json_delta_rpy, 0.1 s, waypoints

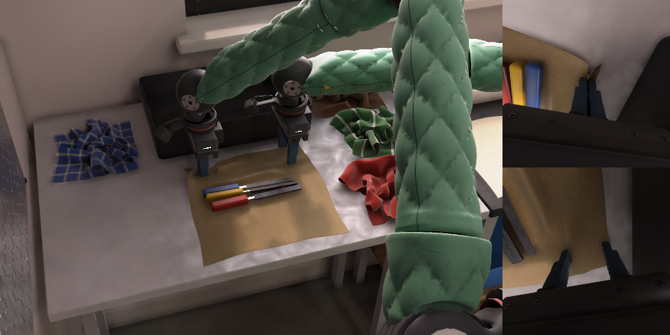R 744 339 23, 7 1 -100, 98 21 7, 48. L 707 530 13, 0 0 -100, 98 20 0, 2. Camera -356 519 943, 75 -7 -66, -9 -100 0

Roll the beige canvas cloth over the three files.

{"right": {"position": {"x": 3.1, "y": 0.0, "z": -0.1}, "rotation": {"roll": 0.0, "pitch": -0.4, "yaw": 0.0}}, "left": {"position": {"x": 0.5, "y": 0.5, "z": -2.8}, "rotation": {"roll": 0.0, "pitch": -0.3, "yaw": 0.1}}}
